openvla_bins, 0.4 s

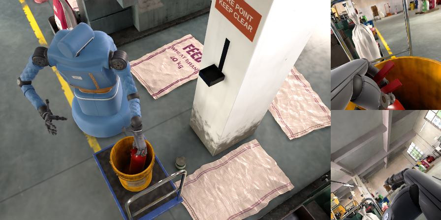R -667 88 1799, 96 24 -18, -28 51 -81, 96, tips 17 -13 122, 29 106 123, 6 107 125, -18 107 121. L -193 285 1866, -28 74 61, -57 -64 52, 0, tips 21 -38 123, 24 -48 116, 6 -38 105, -15 -76 121. Camera 2256, 2 -55 -83

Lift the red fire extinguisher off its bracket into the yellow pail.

128 128 128 128 128 128 255 128 128 128 128 128 128 128 128 128 128 128 128 129 153 165 138 125 130 0 128 128 128 128 128 128 128 128 128 128 128 128
